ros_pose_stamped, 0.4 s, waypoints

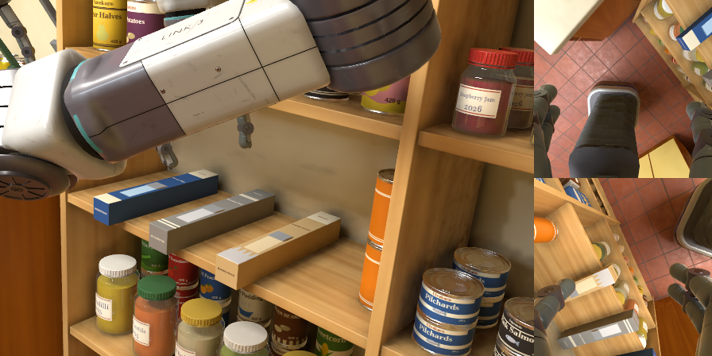R 302 -438 1059, -5 -20 -98, -38 91 -17, 96, tips 0 -58 146, 12 55 147, -12 55 147. L 563 -63 1121, 0 0 -100, 0 -100 0, 126, tips 0 75 145, 12 -74 147, -12 -74 147. Camera -490 -423 1279, 94 -12 -31, -10 -99 9
right_pose: {position: {x: 0.3020, y: -0.4379, z: 1.0595}, orientation: {x: 0.189, y: -0.976, z: 0.095, w: 0.043}}
right_gripper: {position: 0.0960}
right_thumb: {thumb_x: 0.0000, thumb_y: -0.0585, thumb_z: 0.1458}
right_index: {index_x: 0.0115, index_y: 0.0546, index_z: 0.1468}
right_middle: {middle_x: -0.0115, middle_y: 0.0546, middle_z: 0.1468}
left_pose: {position: {x: 0.5632, y: -0.0625, z: 1.1213}, orientation: {x: -1.000, y: 0.000, z: 0.001, w: 0.001}}
left_gripper: {position: 0.1261}
left_thumb: {thumb_x: 0.0000, thumb_y: 0.0751, thumb_z: 0.1454}
left_index: {index_x: 0.0115, index_y: -0.0740, index_z: 0.1466}
left_middle: {middle_x: -0.0115, middle_y: -0.0740, middle_z: 0.1466}

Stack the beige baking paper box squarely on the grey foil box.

right_pose: {position: {x: 0.3490, y: -0.4721, z: 1.0055}, orientation: {x: 0.429, y: -0.872, z: 0.217, w: 0.090}}
right_gripper: {position: 0.0829}
right_thumb: {thumb_x: 0.0000, thumb_y: -0.0554, thumb_z: 0.1468}
right_index: {index_x: 0.0115, index_y: 0.0476, index_z: 0.1468}
right_middle: {middle_x: -0.0115, middle_y: 0.0476, middle_z: 0.1469}
left_pose: {position: {x: 0.5619, y: -0.0625, z: 1.1223}, orientation: {x: -1.000, y: 0.000, z: 0.000, w: 0.000}}
